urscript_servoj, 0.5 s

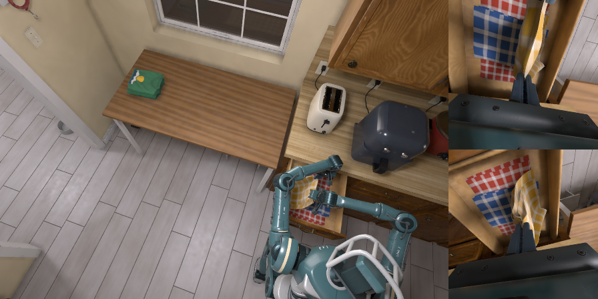R joints 115 1 -100 98 -83 75 -83, 399 94 965, 28 6 -96, 1 100 6, 3. L joints 107 18 -105 72 -70 91 -128, 523 97 947, -9 6 -99, 0 100 6, 4. Torso joints 316. Base. Camera -89 476 2278, 40 13 -91, 35 -94 2
servoj([2.0098, 0.0137, -1.7503, 1.7024, -1.4434, 1.3168, -1.4552]) # right
rq_move(247) # right
servoj([1.8608, 0.3163, -1.8413, 1.2637, -1.2230, 1.5915, -2.2421]) # left
rq_move(247) # left
set_torso([0.316])
set_base([0.000, 0.000, 0.0000])

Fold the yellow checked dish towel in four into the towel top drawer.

servoj([1.9650, 0.0870, -1.7994, 1.7924, -1.5171, 1.2489, -1.4232]) # right
rq_move(242) # right
servoj([1.8113, 0.2484, -1.8586, 1.2182, -1.2521, 1.5629, -2.2219]) # left
rq_move(241) # left
set_base([0.000, 0.000, -0.0001])
